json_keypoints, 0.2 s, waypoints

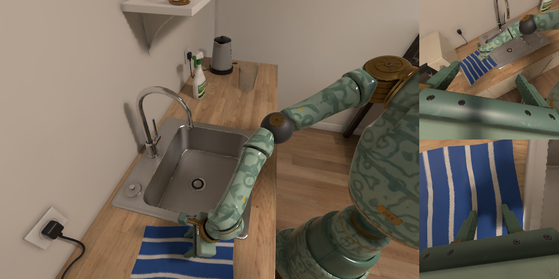R 657 -260 930, 45 -24 -86, -46 -89 1, 47. L 360 56 1390, 41 -73 -55, -89 -19 -41, 110. Camera 708 -55 1605, -37 -60 -71, -86 51 1
{"right": {"points": [602.7, -231.3, 1033.4, 672.0, -230.7, 929.8, 641.4, -290.3, 930.7]}, "left": {"points": [311.2, 142.8, 1456.2, 302.4, 43.2, 1363.3, 418.4, 68.3, 1416.3]}}

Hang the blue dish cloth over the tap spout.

{"right": {"points": [601.7, -231.5, 1027.8, 671.0, -230.9, 924.3, 640.5, -290.5, 925.2]}, "left": {"points": [311.1, 142.7, 1456.1, 302.3, 43.1, 1363.2, 418.3, 68.2, 1416.3]}}
